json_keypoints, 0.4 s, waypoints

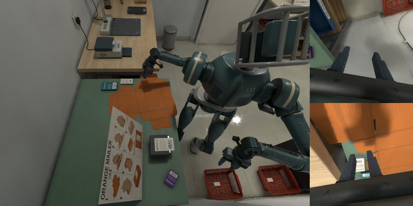R -6 -554 100, 19 -28 -94, 80 60 -1, 25. L 399 129 130, 24 1 -97, 0 100 1, 50. Base. Camera 681 -197 901, -51 -19 -84, -42 91 5
{"right": {"points": [-28.9, -520.6, 212.5, -24.0, -567.5, 99.9, 11.9, -540.8, 99.3]}, "left": {"points": [370.2, 127.5, 246.6, 399.0, 163.7, 130.4, 399.0, 93.3, 129.8]}, "base": [0.0, 0.0, 0.000]}

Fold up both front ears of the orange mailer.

{"right": {"points": [-13.2, -519.2, 211.6, -5.9, -564.4, 99.0, 25.5, -541.8, 98.7]}, "left": {"points": [370.1, 128.0, 246.8, 399.2, 160.4, 130.5, 399.3, 96.0, 130.4]}, "base": [-2.7, -1.1, -0.019]}
